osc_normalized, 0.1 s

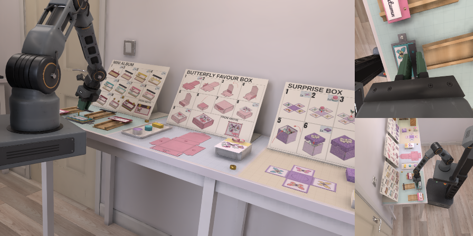R 358 326 63, -13 42 -90, 95 30 1, 15. Camera -195 -920 356, 66 71 -23, 74 -66 9

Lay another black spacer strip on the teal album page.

[-0.002, -0.006, -0.010, 0.000, 0.000, 0.000, 1.00]
